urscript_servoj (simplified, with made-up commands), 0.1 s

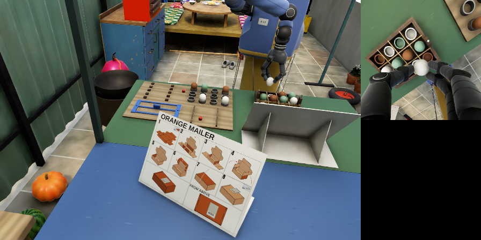R joints 115 9 -108 120 -66 14 -44, 553 108 980, 0 0 -100, -44 -90 -1, 29, tips 0 -27 176, 15 26 178, -15 22 178. Torso joints 666. Base. Camera 1977 147 1604, -75 -32 -59, -42 91 3
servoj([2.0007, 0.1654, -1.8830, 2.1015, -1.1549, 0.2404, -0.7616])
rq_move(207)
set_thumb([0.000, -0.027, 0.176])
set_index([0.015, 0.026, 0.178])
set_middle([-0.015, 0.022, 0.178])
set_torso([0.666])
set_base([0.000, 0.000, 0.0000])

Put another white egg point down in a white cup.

servoj([1.9779, 0.1120, -1.8713, 2.0961, -1.1516, 0.2188, -0.7180])
rq_move(232)
set_thumb([0.000, -0.017, 0.173])
set_index([0.015, 0.017, 0.175])
set_middle([-0.015, 0.015, 0.176])
set_base([0.000, 0.000, 0.0003])
